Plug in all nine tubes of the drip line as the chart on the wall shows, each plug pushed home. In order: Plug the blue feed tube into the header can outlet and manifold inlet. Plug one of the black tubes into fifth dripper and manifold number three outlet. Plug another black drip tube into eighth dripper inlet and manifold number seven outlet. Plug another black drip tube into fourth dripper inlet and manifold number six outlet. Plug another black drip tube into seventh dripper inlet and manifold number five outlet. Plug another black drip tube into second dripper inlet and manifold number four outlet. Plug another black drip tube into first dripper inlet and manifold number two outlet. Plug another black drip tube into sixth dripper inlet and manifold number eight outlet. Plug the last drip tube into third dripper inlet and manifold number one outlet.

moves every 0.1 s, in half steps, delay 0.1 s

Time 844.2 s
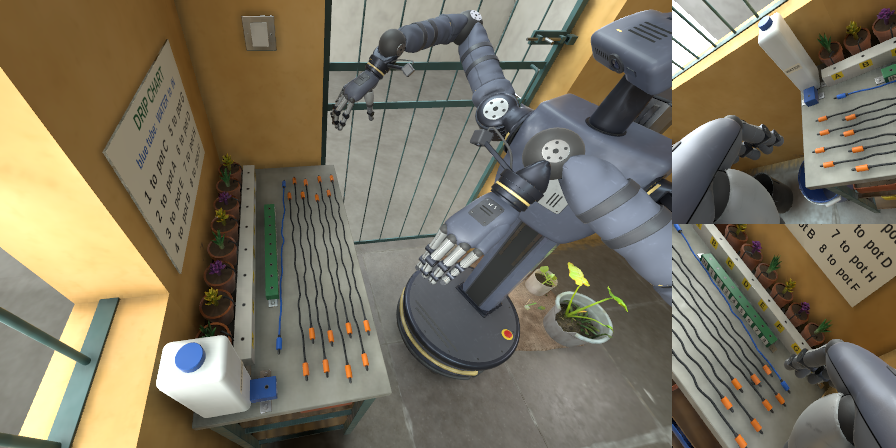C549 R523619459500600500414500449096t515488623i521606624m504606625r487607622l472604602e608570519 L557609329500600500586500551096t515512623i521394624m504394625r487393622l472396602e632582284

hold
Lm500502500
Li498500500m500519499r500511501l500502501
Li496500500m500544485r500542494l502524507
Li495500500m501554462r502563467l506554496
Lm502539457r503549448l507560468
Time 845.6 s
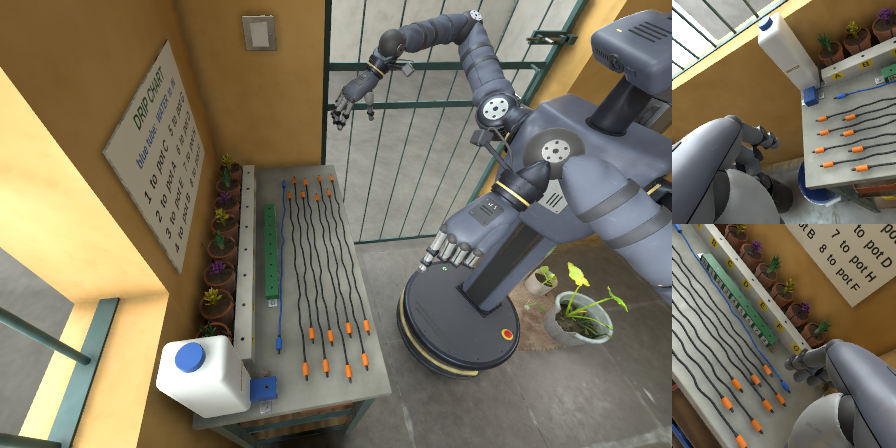C549 R523619459500600500414500449096t515488623i520606624m504593625r487598623l472602604e608570519 L557609329500600500586500551072t515512623i515394624m506456574r490461568l479461560e632582284

Rm502461457r503451448l507440468
Ri498500500m502484471r502479458l505464455 Lr500499499
Rl501490466
Rm500499494l500501485
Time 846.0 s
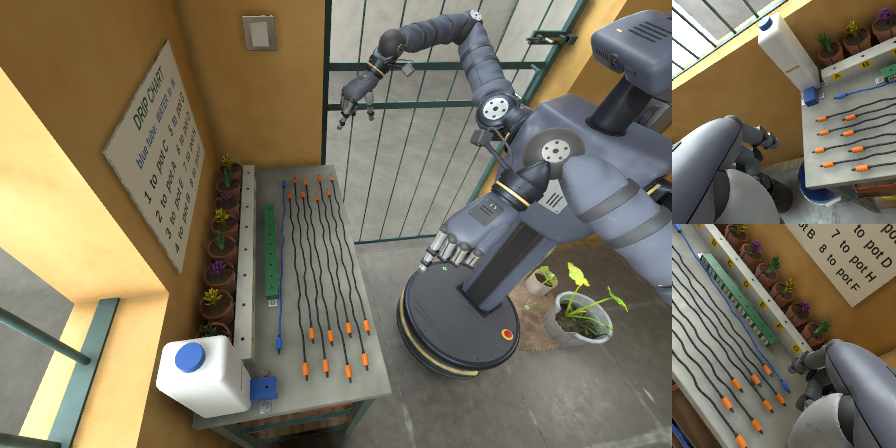C549 R523619459500600500414500449071t515488623i516605624m506544580r490539572l479538569e608570519 L557609329500600500586500551072t515512623i515394624m506456574r490460567l479461560e632582284

Rm500500495r500500498
R500494500r500500498l500501497 L500494500
R500480500r500500498e500482500 L500480500e500482500
R500464500r500500498e500464500 L500464500e500464500
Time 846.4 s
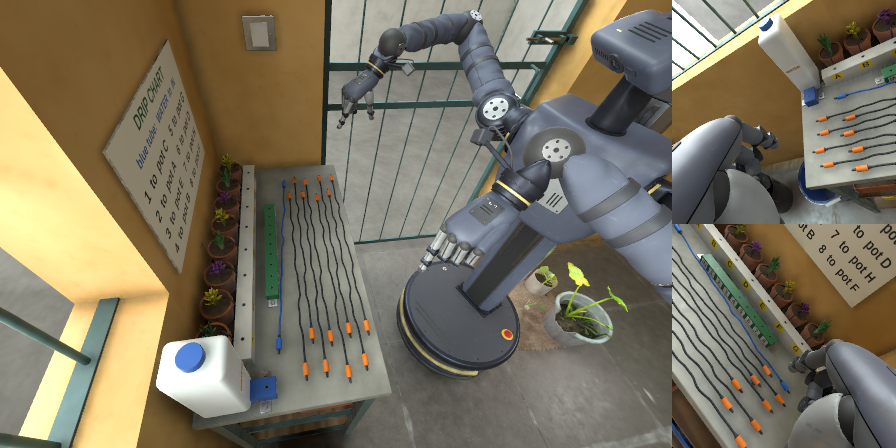C549 R523618459500600500414500449072t515488623i515606624m506544574r490539569l478539560e608570519 L557608329500600500586500551072t515512623i515394624m506456574r490460567l479461560e632581284

R501458502l501500500e500456500 L502456499e500456500
R503460500r500501499e500458500 L503460500e500460500
R502472499r500501499e500466500 L500472500e500470500
R499488498
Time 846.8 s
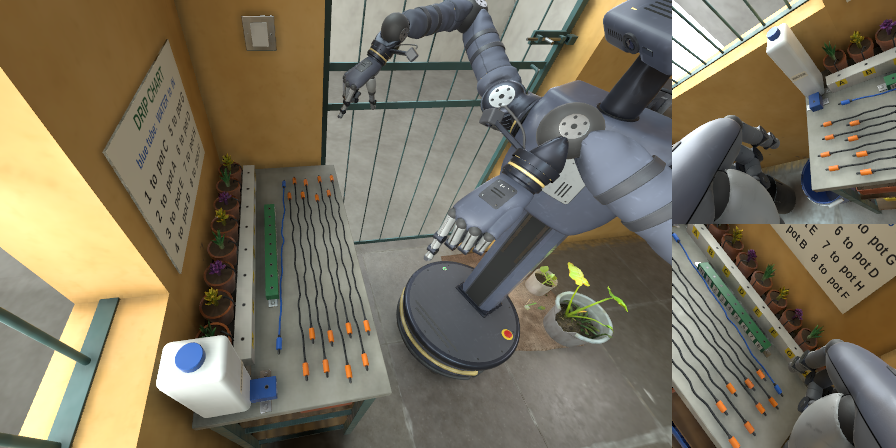C549 R523609459500600500414500449072t515488623i515606624m506544574r490540567l479539560e608561519 L557599329500600500586500551072t515512623i515394624m506456574r490460567l479461560e632573284

hold
L500500500
hold
hold
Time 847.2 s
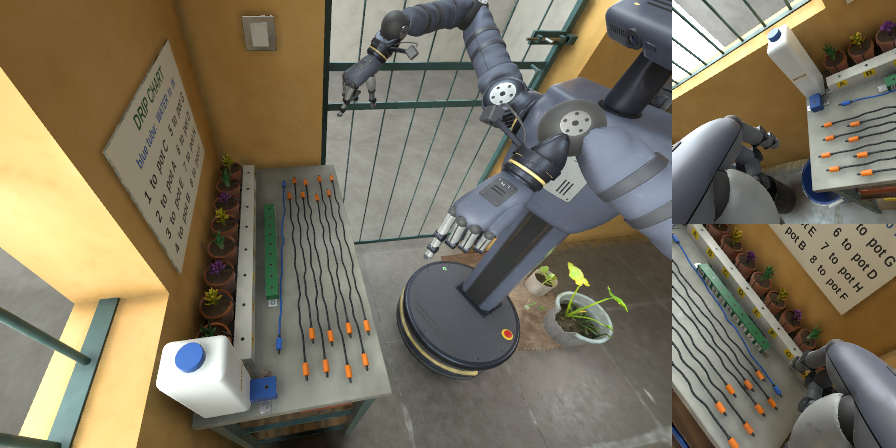C549 R523609459500600500414500449072t515488623i515606624m506544574r490540567l479539560e608559519 L557598329500600500586500551072t515512623i515394624m506456574r490460567l479461560e632571284

hold
Re494524509
R500500500e488548518
Re483556517
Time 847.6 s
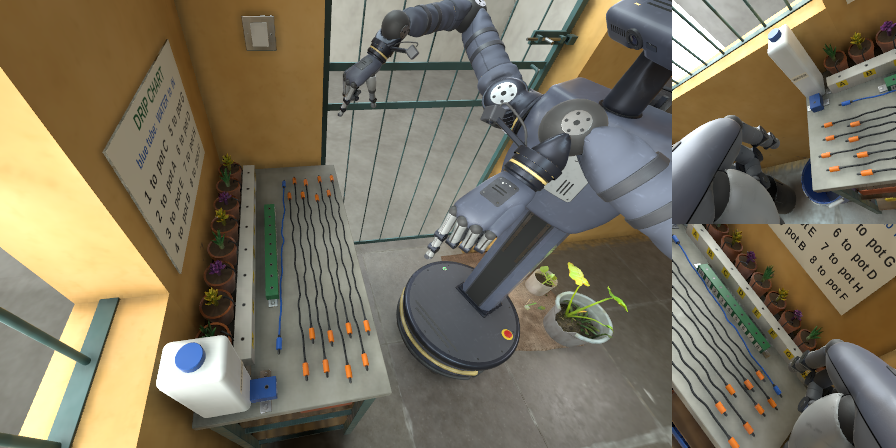C549 R523609459500600500414500449072t515488623i515606624m506544574r490540567l479539560e607561520 L557598329500600500586500551072t515512623i515394624m506456574r490460567l479461560e632571284

Re485550513
Re485546510
Re484546509
Re486534505
